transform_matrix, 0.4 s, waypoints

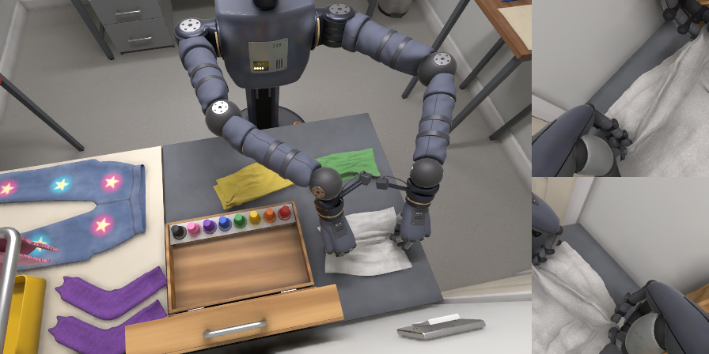R 714 99 74, 0 0 -100, 96 28 0, 0, tips 17 38 122, 22 57 124, 3 46 124, -10 43 56, -22 42 51. L 704 289 17, 0 0 -100, -99 16 0, 0, tips 13 -49 121, 24 -55 126, 6 -62 123, -10 -43 56, -22 -42 51. Base. Camera 855 -103 863, -41 5 -91, 14 99 -1
right matrix: -0.278 0.960 -0.004 0.714 0.960 0.278 -0.001 0.099 0.000 -0.004 -1.000 0.074; gripper: 0.000; thumb: 0.017 0.038 0.122; index: 0.022 0.057 0.124; middle: 0.003 0.046 0.124; ring: -0.010 0.043 0.056; little: -0.022 0.042 0.051
left matrix: -0.164 -0.986 -0.002 0.704 -0.986 0.164 0.002 0.289 -0.002 0.002 -1.000 0.017; gripper: 0.000; thumb: 0.013 -0.049 0.121; index: 0.024 -0.055 0.126; middle: 0.006 -0.062 0.123; ring: -0.010 -0.043 0.056; little: -0.022 -0.042 0.051
base: 0.000 0.000 0.000

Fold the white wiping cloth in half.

right thumb: 0.018 0.053 0.117; index: 0.022 0.052 0.122; middle: 0.005 0.038 0.119; ring: -0.010 0.043 0.055; little: -0.021 0.041 0.051
left matrix: -0.164 -0.986 -0.002 0.704 -0.986 0.164 0.002 0.290 -0.002 0.002 -1.000 0.023; thumb: 0.018 -0.065 0.113; index: 0.020 -0.040 0.120; middle: 0.006 -0.057 0.121; ring: -0.011 -0.042 0.057; little: -0.021 -0.041 0.051
